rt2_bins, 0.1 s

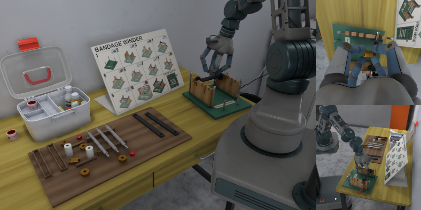R 377 -397 153, 22 13 -97, 40 -92 -3, 28, tips 0 -23 157, 24 0 157, 0 24 157, -24 0 157. Base. Camera 32 637 624, 44 -73 -52, -86 -52 0

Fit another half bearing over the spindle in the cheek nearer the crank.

0 124 109 131 131 128 121 235 128 128 128 128 128 128 128 128 128 128 128 128 128 128 128
